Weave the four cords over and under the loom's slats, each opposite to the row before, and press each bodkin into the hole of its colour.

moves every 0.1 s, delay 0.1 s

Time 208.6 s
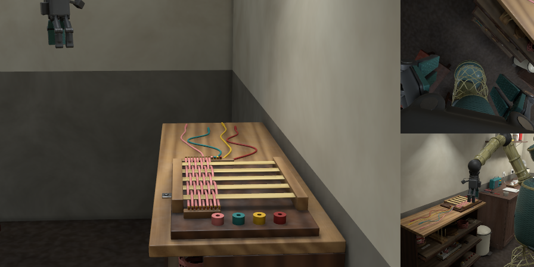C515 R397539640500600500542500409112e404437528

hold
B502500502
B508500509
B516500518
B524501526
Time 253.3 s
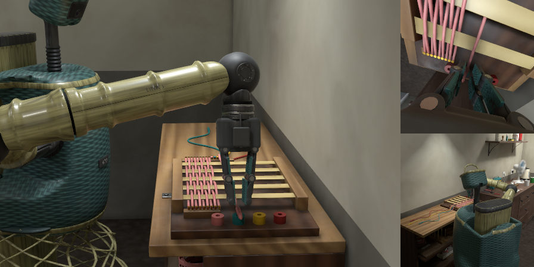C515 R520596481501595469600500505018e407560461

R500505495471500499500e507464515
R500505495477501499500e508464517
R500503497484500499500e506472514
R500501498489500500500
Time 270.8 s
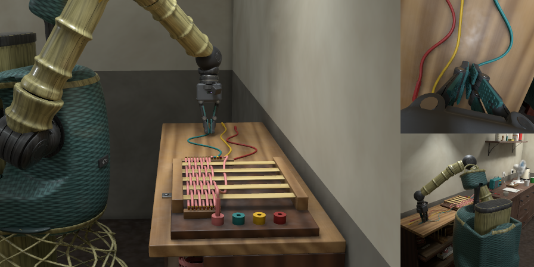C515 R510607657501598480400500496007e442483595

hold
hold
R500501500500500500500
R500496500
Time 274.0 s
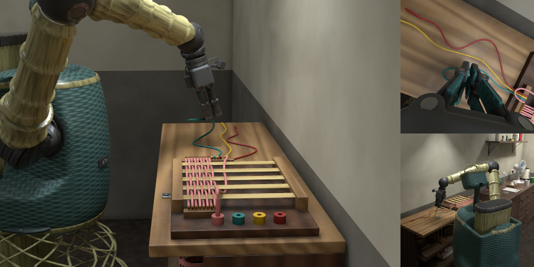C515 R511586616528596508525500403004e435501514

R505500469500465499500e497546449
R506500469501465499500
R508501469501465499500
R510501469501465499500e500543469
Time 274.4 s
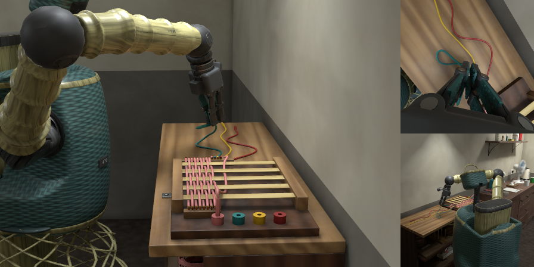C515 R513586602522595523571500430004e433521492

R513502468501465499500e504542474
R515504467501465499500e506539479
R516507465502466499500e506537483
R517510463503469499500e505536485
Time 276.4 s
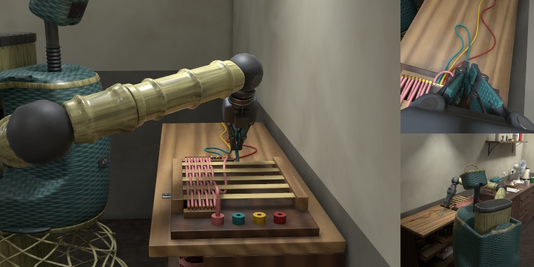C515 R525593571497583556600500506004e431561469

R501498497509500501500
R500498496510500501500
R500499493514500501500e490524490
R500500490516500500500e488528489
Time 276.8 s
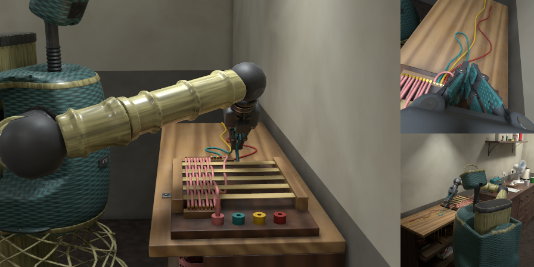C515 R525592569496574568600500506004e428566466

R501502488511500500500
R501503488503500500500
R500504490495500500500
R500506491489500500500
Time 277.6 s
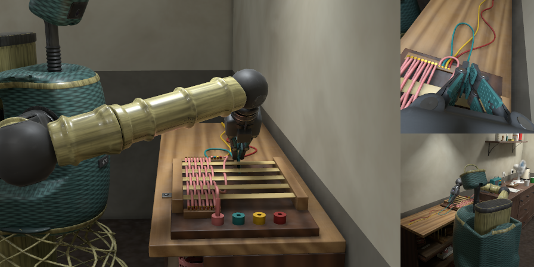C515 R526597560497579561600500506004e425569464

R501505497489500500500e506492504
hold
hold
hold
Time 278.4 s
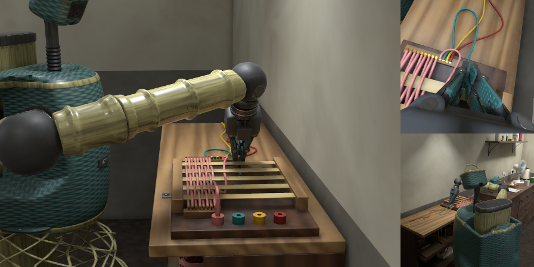C515 R526599558497586550600500506004e427565466

hold
hold
hold
R500499500
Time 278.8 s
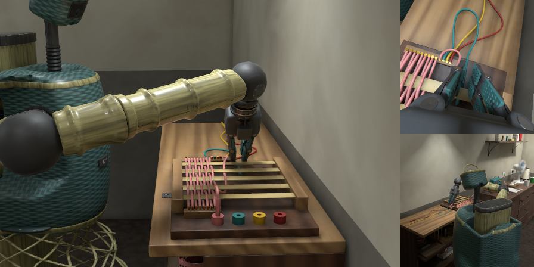C515 R526598559497586550600500506017e427565466

R499490497501500500500
R499482491
R500487475502501500500
R502496464
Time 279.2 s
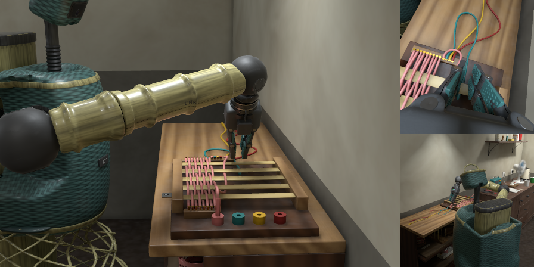C515 R526593555497586551600500506016e426564466

R501501473501500500500
hold
hold
R500500501500500500500
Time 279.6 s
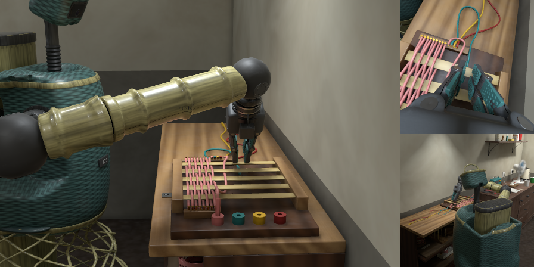C515 R526593546497585553600500505016e421565464

R500500500
hold
hold
hold
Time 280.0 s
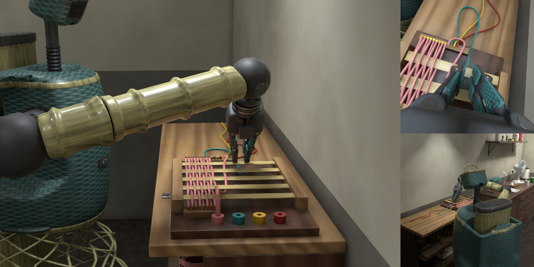C515 R526593546497585553600500505016e421565464

R500507497
R500513494499500500500e499508498
R500513496
R500510500
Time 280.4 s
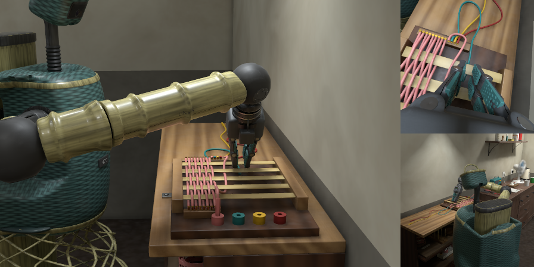C515 R526597544497585552600500505016e421567463

R499506502503500500500
R500503501509500500500
R500502501513500500500
R500501502514500500500
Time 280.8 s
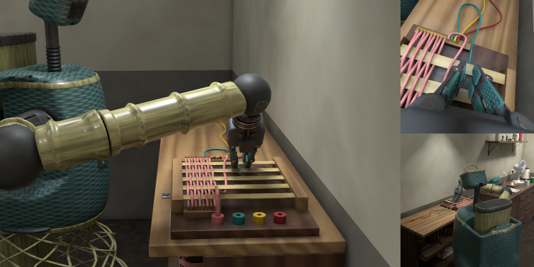C515 R526600545497580560600500505016e420570462

R500504506510500501500
R500505507505500501500
R500504506
hold
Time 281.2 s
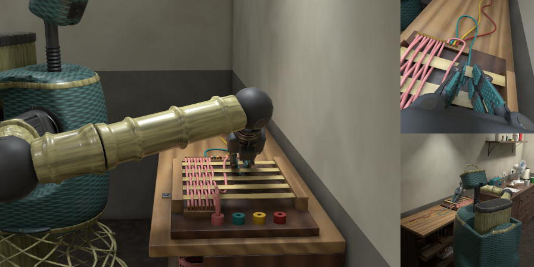C515 R526600546496572569600500505016e418575461

hold
R500503504500500500492
R500503502
hold
R499502502499499500497
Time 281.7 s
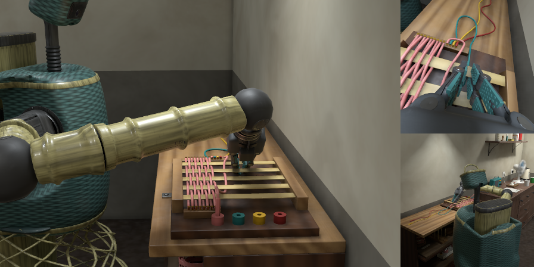C515 R526601546497572570600500505007e418575461

hold
R499501501
R499498498
R499494495
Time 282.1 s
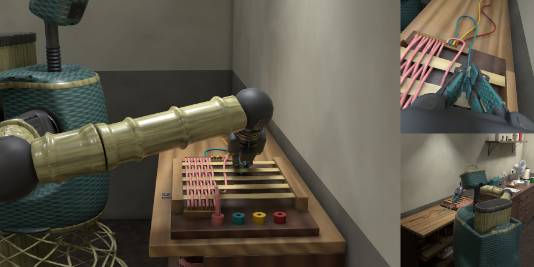C515 R526601546496572569600500505006e418575461

R500493495496500499500
R500494499492500499500
R500496505489500500500e506489504
R500497507487500500500e510487506
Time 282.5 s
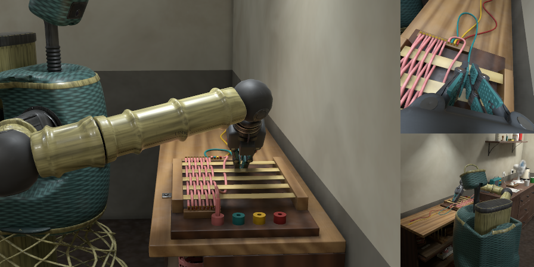C515 R526598545497577563600500505006e418572461

R500499506485500499500e510484507
R500499505485500499500
R499499505485500500500
R500499503485500500500
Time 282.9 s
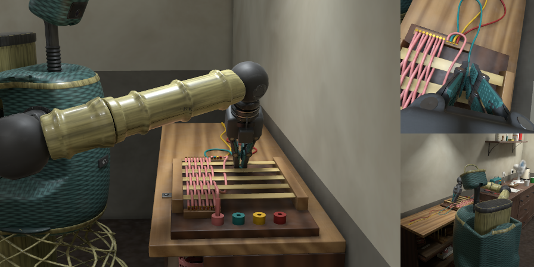C515 R526598547498589545600500505006e422566464

R500499501487500499500
R500498500488500499500
R500498498489500500500
R500497496491500500500
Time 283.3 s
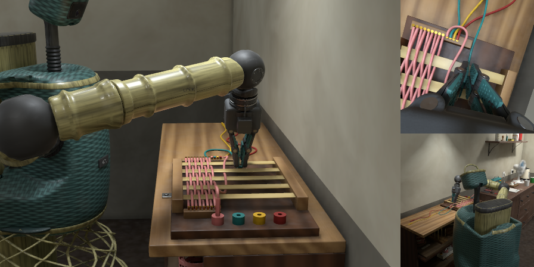C515 R526597547499596527600500505006e425558468

R500495494494500500500
R500493492
R501493490502500500500e495505496
R500493487506500500500
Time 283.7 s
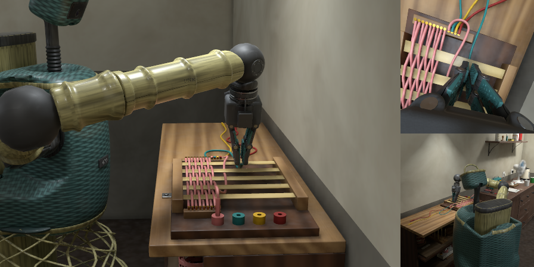C515 R526595544499598521600500505006e426554469

R500495485512500501500
R501494485516499501500
R501496486518500500500
R500500487518500500500
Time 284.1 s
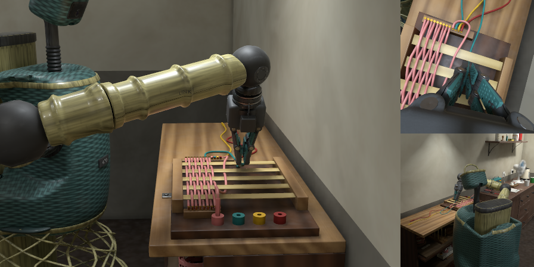C515 R527592537498592539600500506006e422560465

R500502489518500501500
R501503492517500501500e492523492
R501503495514500500500
R500503497510500500500
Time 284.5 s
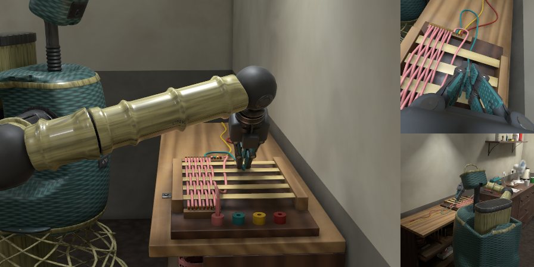C515 R527593533497579562600500505006e417569461

hold
R500500501501500500500
hold
hold
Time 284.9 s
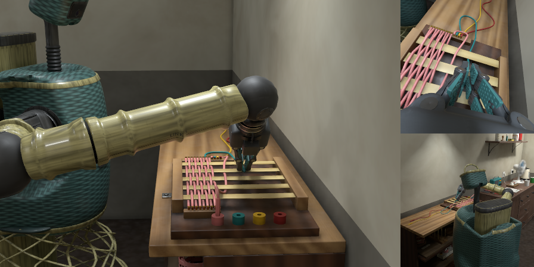C515 R527594532497574567600500505006e415573460

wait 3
R500500502
hold
R500499501
hold
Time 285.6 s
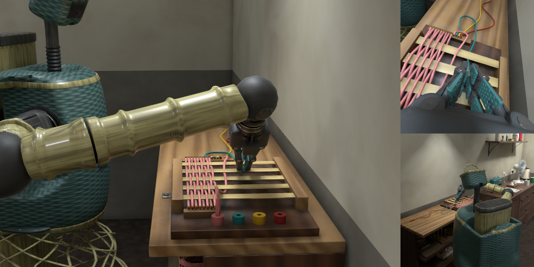C515 R527594533497575567600500505006e415573460

hold
hold
R500500501500500500512
hold
hold
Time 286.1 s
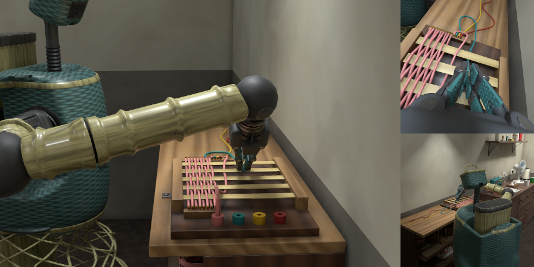C515 R527594533497575567600500505009e415573460

hold
R500498502497500500500
R500497505492500500500
R499495508489500500500
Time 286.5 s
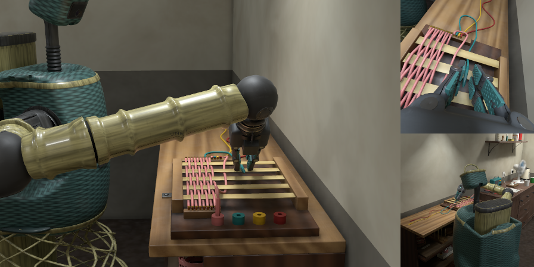C515 R527594533497576565600500505019e416572460

R499495509488500500500
R500495509487500499500
R500496511487500499500
R499497513487500500500
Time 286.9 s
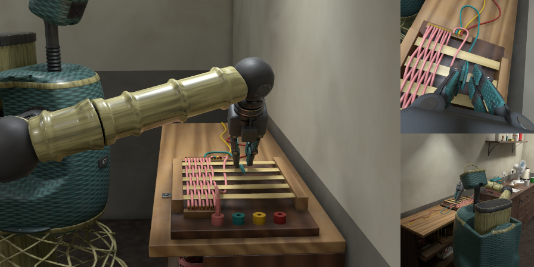C515 R527592536498586551600500505019e419565463

R499497513487500500500
R500497510490500499500e508490506
hold
hold
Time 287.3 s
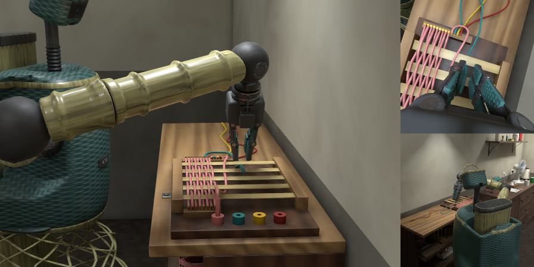C515 R526591541499594535600500505019e422559466

hold
hold
hold
hold
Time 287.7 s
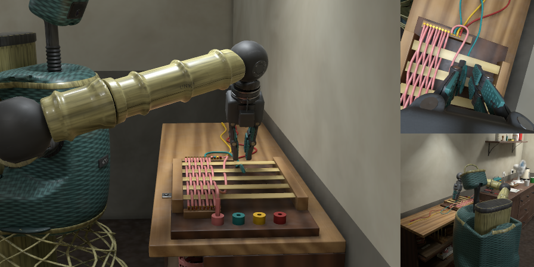C515 R527591541499594534600499505018e423559466

R500502505498500501500
R500506509496499501500
R500510512494499500500
R499512512494499499500
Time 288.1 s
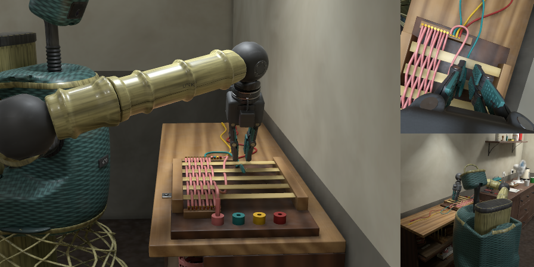C515 R527593543498595530600500506019e424558467

R499511510
R500509505499500500500
R500505502
hold
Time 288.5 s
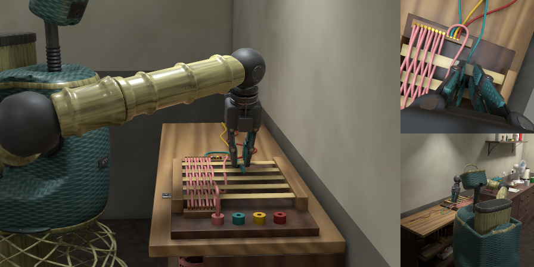C515 R526597547498597526600500507018e426557468

hold
hold
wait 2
R500500500500500500482
hold
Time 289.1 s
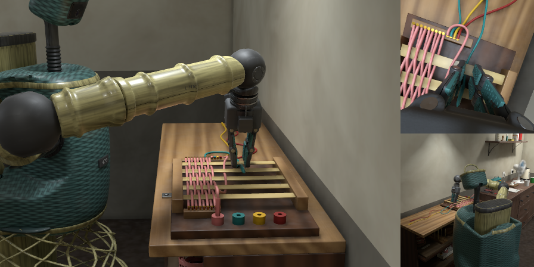C515 R526597547498596526600500507019e426557468

hold
hold
R500499501
R498496500504500500500
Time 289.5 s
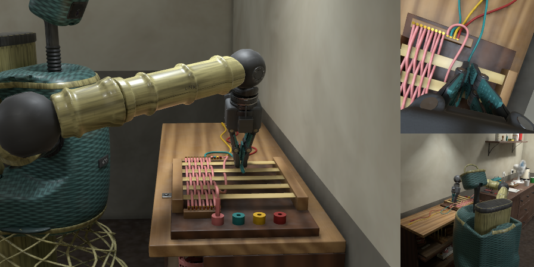C515 R526597547498596526600500507004e426557468

R497493499509501500500
R497492498512501500500
R497493498512501501500
R498495498510500501500e493515493
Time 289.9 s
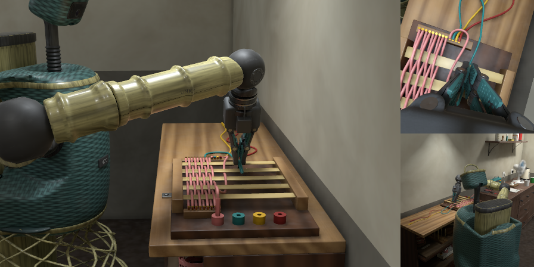C515 R525595546498593537600500506004e423560466

R500497498510500500500e495515494
R501498498510500500500
R500498498510500501500
R500498498509500501500
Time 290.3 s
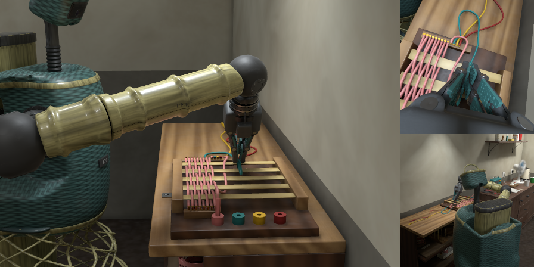C515 R525593545497586551600500505004e420565463

R500497497509500500500
R500497496510500500500
R500498496511500500500
R500498494513500501500
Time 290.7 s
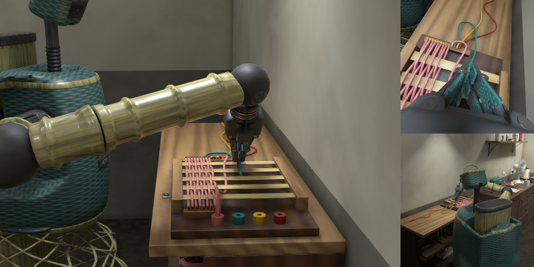C515 R525592543497578563600500505004e418570462

R500498490515500501500
R501501487511500500500
R501504488503500500500
R500505490495500500500
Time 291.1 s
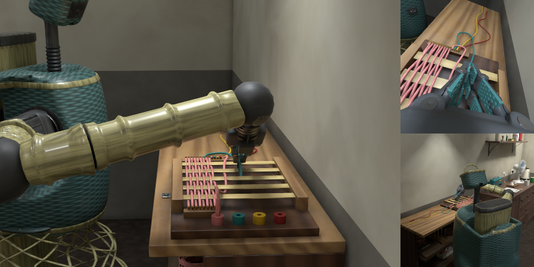C515 R525592539496564577600500505004e414576459

R500506492489500500500
R500507492486500499500e502492502
R501508492485500499500e505492503
R501508492484500500500
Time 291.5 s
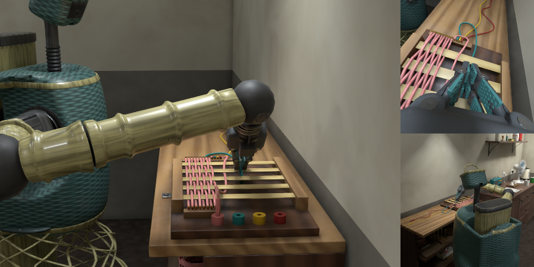C515 R525595535497574568600500505004e414574460

R500508492483500500500
R500505496489500499500
R500501499
hold
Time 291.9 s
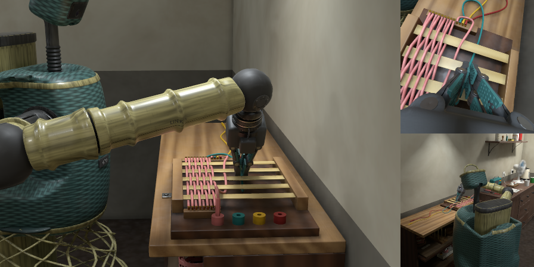C515 R526598532497586551600500505004e416569461

hold
hold
hold
hold
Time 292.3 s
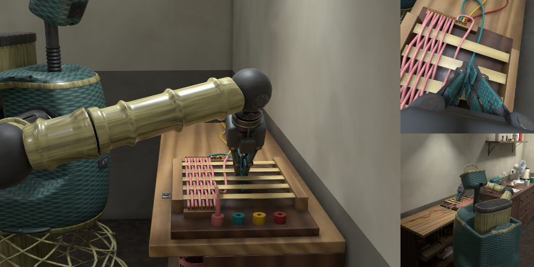C515 R526598531498586551600500505004e416569461

hold
hold
hold
R500500501500500500512
